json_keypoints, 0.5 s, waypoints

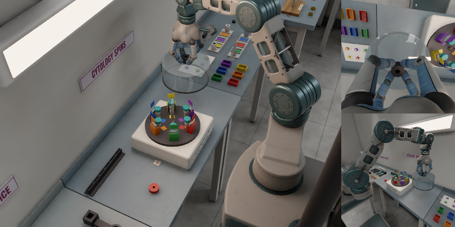R 506 -334 215, 0 0 -100, 62 78 0, 26, tips 0 -23 156, 21 0 157, 0 22 157, -24 0 156. Base. Camera 25 736 1055, 33 -64 -69, -89 -45 -1
{"arm": {"points": [505.8, -333.9, 335.2, 491.5, -352.2, 215.2, 520.0, -316.3, 215.1], "thumb": [0.0, -22.7, 156.5], "index": [20.8, 0.0, 157.1], "middle": [0.0, 22.1, 156.9], "ring": [-24.1, 0.0, 156.3]}, "base": [0.0, 0.0, 0.000]}

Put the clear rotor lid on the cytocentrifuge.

{"arm": {"points": [481.2, -223.4, 437.6, 471.0, -235.8, 317.7, 490.3, -211.4, 317.6], "thumb": [0.0, 0.1, 144.5], "index": [-14.0, 0.0, 134.1], "middle": [0.0, -12.7, 134.9], "ring": [8.6, 0.0, 136.4]}, "base": [0.1, 0.0, 0.000]}
